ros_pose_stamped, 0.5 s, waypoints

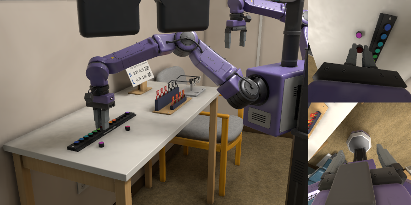R 416 -80 1094, 0 0 -100, 0 -100 0, 94. L 316 715 877, 0 0 -100, 87 50 0, 20. Base. Camera -726 1169 1309, 80 -53 -30, -56 -83 -2
right_pose: {position: {x: 0.4156, y: -0.0803, z: 1.0941}, orientation: {x: 1.000, y: 0.000, z: 0.000, w: 0.000}}
right_gripper: {position: 0.0940}
left_pose: {position: {x: 0.3158, y: 0.7148, z: 0.8768}, orientation: {x: -0.499, y: -0.866, z: -0.001, w: 0.003}}
left_gripper: {position: 0.0197}
base: {forward: 0.0000, left: 0.0000, turn_left: 0.000}

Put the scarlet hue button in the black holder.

right_pose: {position: {x: 0.4157, y: -0.0805, z: 1.0943}, orientation: {x: 1.000, y: 0.000, z: 0.000, w: 0.000}}
left_pose: {position: {x: 0.4531, y: 0.5913, z: 0.8616}, orientation: {x: -0.499, y: -0.866, z: 0.001, w: 0.001}}
left_gripper: {position: 0.0000}
